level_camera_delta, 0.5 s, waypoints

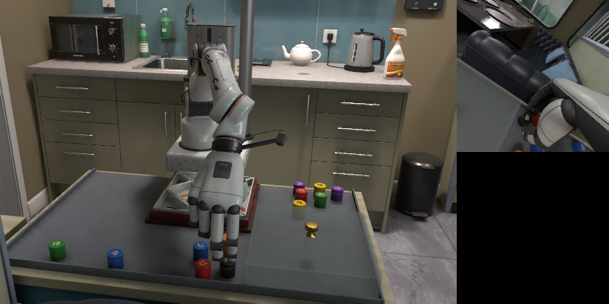R 10 507 781, 0 100 1, -18 1 -98, 42, tips 21 35 177, 34 98 178, 9 98 178, -14 57 94, -31 55 84. Base. Camera 1363, 1 36 93, 100 -2 0

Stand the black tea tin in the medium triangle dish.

R501501491498500500500t500500499r500500500l501500500 B500500500
